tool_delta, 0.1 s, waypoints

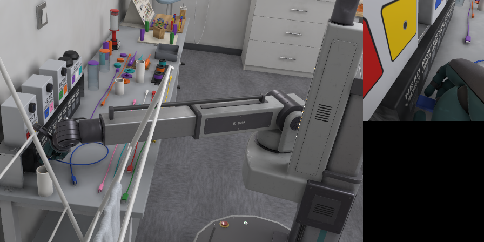R -387 843 1180, -54 84 -7, 6 13 99, 9, tips 17 27 105, 18 68 105, 7 35 82, -9 31 78, -18 32 69. Base. Camera 874, 5 48 88, 99 -10 0

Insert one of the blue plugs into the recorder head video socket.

R500500500499500499501t501500500i500501500m500501501r500500499l500500501 B500500500
